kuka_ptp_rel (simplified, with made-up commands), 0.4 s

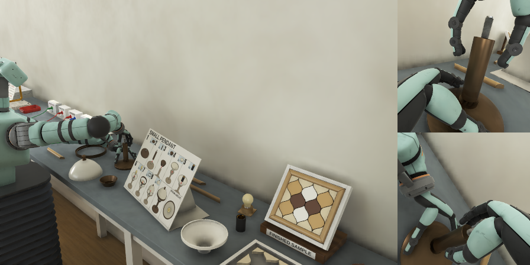R joints 90 76 -84 113 -128 58 -145, 537 -211 108, 0 0 -100, 95 30 0, 46, tips 13 10 104, 18 68 106, 4 69 105. L joints 64 3 -45 52 103 -40 19, 537 -211 25, -38 -76 -53, -86 50 -10, 81, tips 16 12 103, 18 -89 104, 5 -92 105. Torso joints 227. Base. Camera -415 -1763 845, 65 68 -35, 72 -69 0

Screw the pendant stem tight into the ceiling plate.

R: PTP_REL {A1 0.01, A2 -0.04, A3 0.00, A4 -0.07, A5 0.03, A6 0.00, A7 -0.04}
R: GRIP(24.0)
R: SET_thumb({thumb_x 0.0, thumb_y 13.6, thumb_z 0.0})
R: SET_index({index_x 0.0, index_y -12.1, index_z 0.0})
R: SET_middle({middle_x 0.0, middle_y -12.0, middle_z 0.0})
L: PTP_REL {A1 0.02, A2 -0.03, A3 0.05, A4 -0.10, A5 0.08, A6 -0.05, A7 -0.09}
L: GRIP(74.9)
L: SET_thumb({thumb_x -1.7, thumb_y -1.1, thumb_z -0.9})
L: SET_middle({middle_x -0.3, middle_y 1.0, middle_z 0.2})
